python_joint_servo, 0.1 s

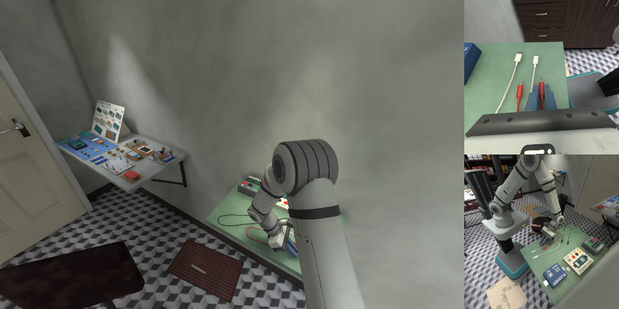R joints -27 39 119 -41 60 -21, 444 59 18, -11 -70 -70, -99 16 0, 10. Torso joints 491. Base. Camera 9 191 695, 82 23 -53, 28 -96 1
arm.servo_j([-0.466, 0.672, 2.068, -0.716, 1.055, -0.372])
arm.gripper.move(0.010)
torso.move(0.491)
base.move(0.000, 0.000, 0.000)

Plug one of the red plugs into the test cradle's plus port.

arm.servo_j([-0.507, 0.575, 2.113, -0.750, 1.022, -0.283])
arm.gripper.move(0.000)
